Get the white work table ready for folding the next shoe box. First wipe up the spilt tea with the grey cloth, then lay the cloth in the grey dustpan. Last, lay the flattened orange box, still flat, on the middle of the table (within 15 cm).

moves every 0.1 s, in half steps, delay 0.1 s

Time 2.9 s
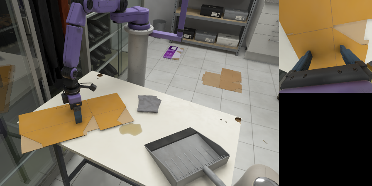C535 R436673434500600500546500411094e449556464

R500500500
hold
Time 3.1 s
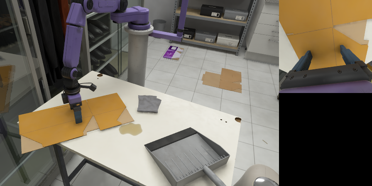C535 R436673434500600500546500411094e449556464

hold
hold
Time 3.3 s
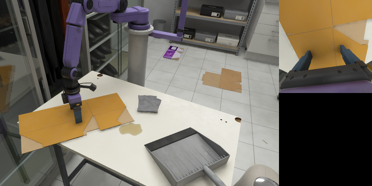C535 R436673434500600500546500411094e449556464

hold
hold
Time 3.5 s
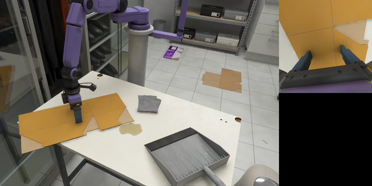C535 R436673434500600500546500411094e449556464

R495504510
R487508523
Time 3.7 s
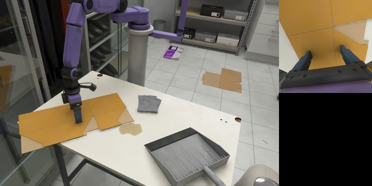C535 R436673434500600500546500411094e449556464

R474510543
R465510560
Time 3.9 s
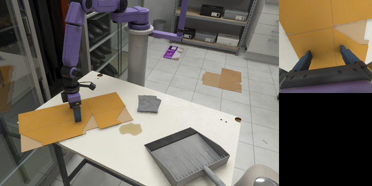C535 R434673437500600500546500411093e447555464

R460510572
R458508574
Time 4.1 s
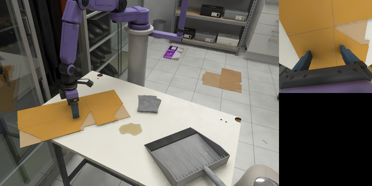C535 R430673444500600500546500411094e444554467

R460510568
R467510552
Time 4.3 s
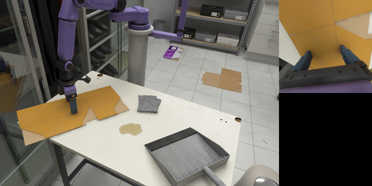C535 R426673451500600500546500411093e440553471

R480510535
R489510519
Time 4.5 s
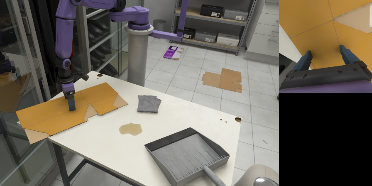C535 R424673455500600500546500411094e436552474

hold
hold
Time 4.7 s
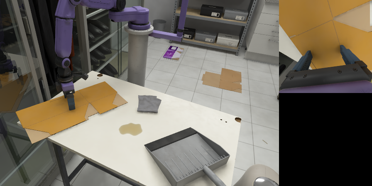C535 R423673456500600500546500411094e435552475

R512486503500496500460
R528470506500490500460
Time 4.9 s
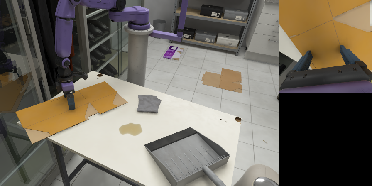C535 R423672456500600500546500411094e435552475

R552456503500482500460
R570450502500478500468
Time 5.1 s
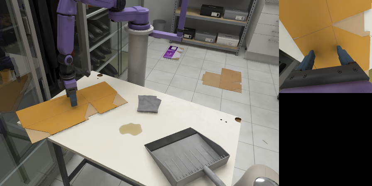C535 R427668457500600500551500414059e437548475

R578458500500474500500
R578474502500472500500
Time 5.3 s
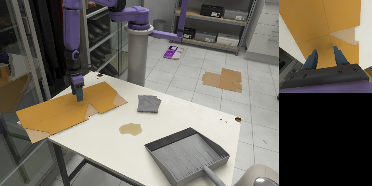C535 R436662457500600500559500419054e442542474

R582488505500470500500
R590498505500468500500
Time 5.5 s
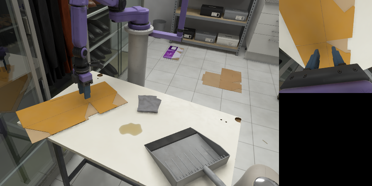C535 R445660457500600500567500426042e449538472

R596504505500470500500
R600506506502472500500
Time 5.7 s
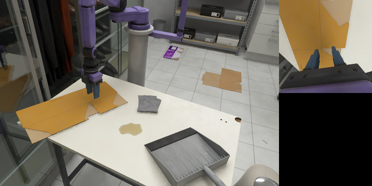C535 R455660458500600499576500435042e456537469

R602506506502472500500
R602504506500472500500e592502465
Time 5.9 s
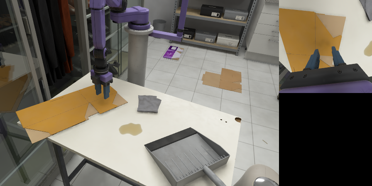C535 R467661459500600500583500444042e465537466

R600504506500472500500
R600506506500472500500
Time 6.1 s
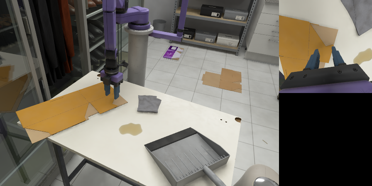C535 R478661459500600500589500453042e475537462

R600506506500470500500
R598506508500470500500
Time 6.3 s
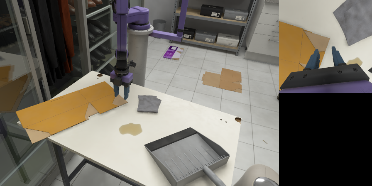C535 R489662460499600500593501464042e487537460

R586508505500472498500
R572514504500474498500
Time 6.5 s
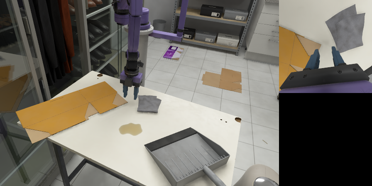C535 R500663461499600500597501475042e498538459

R566522504500478500500
R564526504500484500500
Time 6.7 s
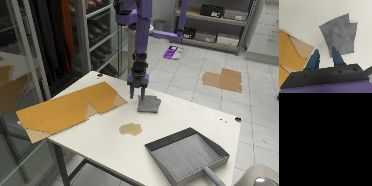C535 R508665461500600500599500484042e507540459

R556528503500486500500
R542526500500488500500
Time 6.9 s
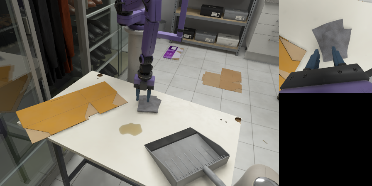C535 R515668462500600500600500490042e514543459

R522516499500494498500
hold
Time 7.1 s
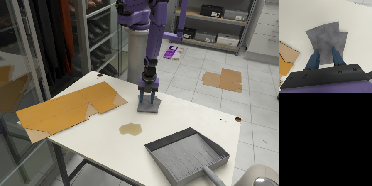C535 R518671462499600500600501494042e520546459

hold
R500498500500500500500
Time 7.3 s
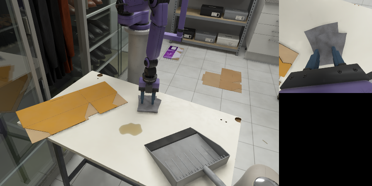C535 R519671462500600500600500494042e520546459

hold
R500500500
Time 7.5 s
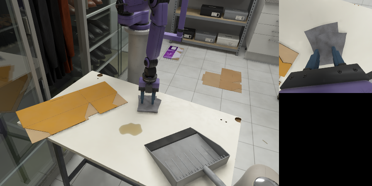C535 R519671462500600500600500494042e520546459

R498502500
R498506500
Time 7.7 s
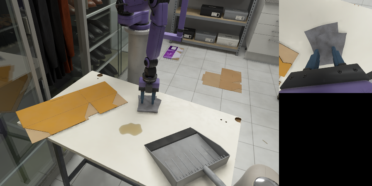C535 R519671462500600500600500494042e520546459

R500508500
R500510500
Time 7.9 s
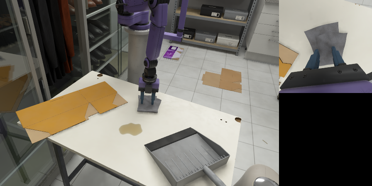C535 R519671462500600500600500494042e520547459

R500512500
R500512500
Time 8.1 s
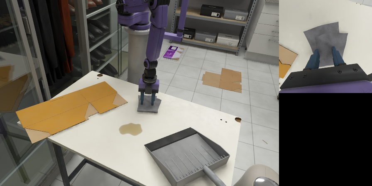C535 R519673462500600500600500494042e520548459

R500510500
R500510500
